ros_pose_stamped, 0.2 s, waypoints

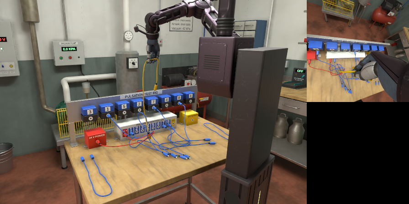R 445 26 1290, -19 38 -91, 51 -75 -42, 0, tips 12 35 105, 18 41 105, 4 38 105, -11 38 102, -22 40 92. Base. Camera -391 826 1414, 68 -68 -28, -71 -71 0
pose: {position: {x: 0.4453, y: 0.0262, z: 1.2903}, orientation: {x: -0.934, y: -0.283, z: 0.037, w: 0.213}}
gripper: {position: 0.0000}
thumb: {thumb_x: 0.0124, thumb_y: 0.0353, thumb_z: 0.1047}
index: {index_x: 0.0181, index_y: 0.0405, index_z: 0.1050}
middle: {middle_x: 0.0036, middle_y: 0.0376, middle_z: 0.1054}
ring: {ring_x: -0.0107, ring_y: 0.0384, ring_z: 0.1022}
little: {little_x: -0.0220, little_y: 0.0402, little_z: 0.0915}
base: {forward: 0.0000, left: 0.0000, turn_left: 0.000}

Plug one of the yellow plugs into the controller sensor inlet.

pose: {position: {x: 0.4455, y: 0.0282, z: 1.3010}, orientation: {x: -0.933, y: -0.287, z: 0.038, w: 0.213}}
thumb: {thumb_x: 0.0136, thumb_y: 0.0447, thumb_z: 0.1015}
index: {index_x: 0.0174, index_y: 0.0360, index_z: 0.1035}
middle: {middle_x: 0.0038, middle_y: 0.0353, middle_z: 0.1042}
ring: {ring_x: -0.0105, ring_y: 0.0379, ring_z: 0.1018}
little: {little_x: -0.0231, little_y: 0.0408, little_z: 0.0919}
